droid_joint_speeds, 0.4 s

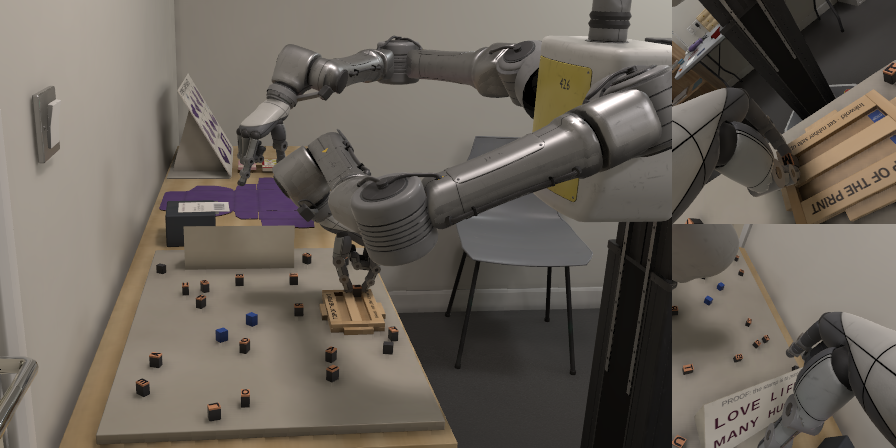R joints 57 75 -54 122 74 -55 23, 616 -250 207, 0 0 -100, 76 65 0, 71, tips 9 -10 133, 16 107 136, 6 47 80, -11 43 71. L joints 66 19 -67 96 105 -96 -89, 450 -53 47, 0 0 -100, 100 3 0, 3, tips 16 -37 134, 17 -65 135, 7 -47 74, -11 -45 66. Torso joints 718. Base. Camera 646 1223 577, -11 -95 -31, -99 11 3

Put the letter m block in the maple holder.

[0.00, 0.00, 0.00, 0.00, 0.00, 0.00, 0.00, 0.31, 0.000, 0.000, 0.000, 0.000, 0.000, 0.000, 0.000, 0.000, 0.000, 0.000, 0.000, 0.000, 0.00, 0.00, 0.00, 0.00, 0.00, 0.00, 0.00, 0.96, 0.000, 0.014, 0.003, 0.000, -0.015, 0.001, 0.000, 0.000, 0.000, 0.000, 0.000, 0.000, 0.000, 0.000, 0.000, 0.000]
